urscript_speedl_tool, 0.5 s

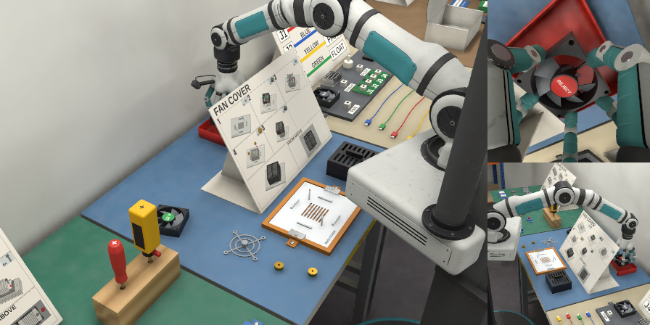R -52 855 1413, 0 100 0, 55 0 84, 77, tips 0 -53 146, 43 -16 146, 24 37 145, -23 37 145, -44 -16 146. Base. Camera 922, 0 59 80, 100 1 0

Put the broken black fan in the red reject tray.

speedl(in_tool([-0.001, 0.000, 0.059, 0.00, 0.00, 0.00]), a=5)
rq_move(155)
set_thumb([0.000, 0.000, 0.000])
set_index([0.000, 0.000, 0.000])
set_middle([0.000, 0.000, 0.000])
set_ring([0.000, 0.000, 0.000])
set_little([0.000, 0.000, 0.000])
set_base([0.000, 0.000, 0.000])
